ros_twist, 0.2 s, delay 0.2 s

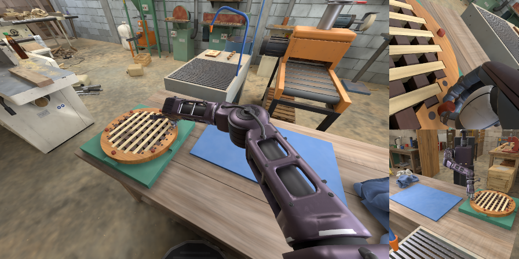R 626 110 80, 2 2 -100, 100 8 2, 7, tips 13 29 104, 20 50 106, 4 46 105, -9 36 47, -18 35 43. Base. Camera 132 1 537, 71 1 -70, 2 -100 0

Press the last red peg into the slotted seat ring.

twist: {linear: {x: 0.000, y: -0.002, z: -0.001}, angular: {x: 0.00, y: 0.00, z: 0.00}}
gripper: {position: 0.008}
thumb: {thumb_x: -0.005, thumb_y: -0.066, thumb_z: 0.020}
index: {index_x: 0.006, index_y: 0.051, index_z: 0.015}
middle: {middle_x: -0.001, middle_y: 0.030, middle_z: 0.010}
ring: {ring_x: 0.000, ring_y: 0.000, ring_z: 0.000}
little: {little_x: 0.000, little_y: 0.000, little_z: 0.000}
cmd_vel: {linear: {x: 0.000, y: 0.000}, angular: {z: 0.00}}
